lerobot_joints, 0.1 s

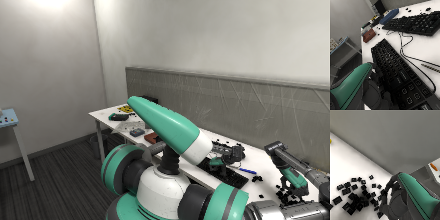R joints 129 56 -112 95 76 -111 136, 554 -376 84, 1 1 -100, -22 -98 -1, 3, tips 17 33 106, 18 59 108, 6 44 64, -10 42 58, -22 41 52. L joints 110 -4 -100 66 72 -112 144, 579 -24 17, 4 1 -100, -23 -97 -1, 27, tips 16 -18 107, 16 -77 107, 6 -45 65, -10 -42 57, -21 -41 52. Torso joints 107. Base. Camera -270 -272 702, 76 56 -33, 59 -81 -1
{"right_j1.pos": 128.9, "right_j2.pos": 55.6, "right_j3.pos": -111.7, "right_j4.pos": 95.4, "right_j5.pos": 76.0, "right_j6.pos": -111.2, "right_j7.pos": 136.5, "right_grip.pos": 4, "right_thumb_x.pos": 17.1, "right_thumb_y.pos": 33.3, "right_thumb_z.pos": 106.2, "right_index_x.pos": 18.2, "right_index_y.pos": 59.0, "right_index_z.pos": 107.7, "right_middle_x.pos": 6.2, "right_middle_y.pos": 44.5, "right_middle_z.pos": 64.0, "right_ring_x.pos": -9.8, "right_ring_y.pos": 41.7, "right_ring_z.pos": 57.7, "right_little_x.pos": -21.6, "right_little_y.pos": 41.0, "right_little_z.pos": 52.2, "left_j1.pos": 110.2, "left_j2.pos": -4.3, "left_j3.pos": -99.9, "left_j4.pos": 65.5, "left_j5.pos": 72.2, "left_j6.pos": -111.7, "left_j7.pos": 143.5, "left_grip.pos": 29, "left_thumb_x.pos": 16.3, "left_thumb_y.pos": -18.3, "left_thumb_z.pos": 106.5, "left_index_x.pos": 16.1, "left_index_y.pos": -76.8, "left_index_z.pos": 107.4, "left_middle_x.pos": 6.1, "left_middle_y.pos": -44.5, "left_middle_z.pos": 64.6, "left_ring_x.pos": -9.8, "left_ring_y.pos": -42.3, "left_ring_z.pos": 57.0, "left_little_x.pos": -21.2, "left_little_y.pos": -41.3, "left_little_z.pos": 52.2, "t1.pos": 106.8, "forward.pos": 0.0, "left.pos": 0.0, "turn_left.pos": 0.0}

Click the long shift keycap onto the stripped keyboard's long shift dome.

{"right_j1.pos": 128.9, "right_j2.pos": 55.6, "right_j3.pos": -111.7, "right_j4.pos": 95.4, "right_j5.pos": 76.0, "right_j6.pos": -111.2, "right_j7.pos": 136.5, "right_grip.pos": 0, "right_thumb_x.pos": 17.0, "right_thumb_y.pos": 35.3, "right_thumb_z.pos": 105.1, "right_index_x.pos": 19.1, "right_index_y.pos": 55.5, "right_index_z.pos": 105.9, "right_middle_x.pos": 6.2, "right_middle_y.pos": 44.5, "right_middle_z.pos": 64.0, "right_ring_x.pos": -10.0, "right_ring_y.pos": 41.1, "right_ring_z.pos": 58.2, "right_little_x.pos": -21.3, "right_little_y.pos": 41.0, "right_little_z.pos": 52.1, "left_j1.pos": 109.8, "left_j2.pos": -4.3, "left_j3.pos": -100.0, "left_j4.pos": 65.4, "left_j5.pos": 72.0, "left_j6.pos": -111.4, "left_j7.pos": 143.6, "left_grip.pos": 13, "left_thumb_x.pos": 16.8, "left_thumb_y.pos": -21.2, "left_thumb_z.pos": 105.6, "left_index_x.pos": 17.4, "left_index_y.pos": -71.9, "left_index_z.pos": 105.9, "left_middle_x.pos": 6.1, "left_middle_y.pos": -44.6, "left_middle_z.pos": 64.6, "left_ring_x.pos": -10.0, "left_ring_y.pos": -41.7, "left_ring_z.pos": 57.5, "left_little_x.pos": -20.8, "left_little_y.pos": -41.3, "left_little_z.pos": 52.2, "t1.pos": 106.8, "forward.pos": 0.0, "left.pos": 0.1, "turn_left.pos": 0.0}
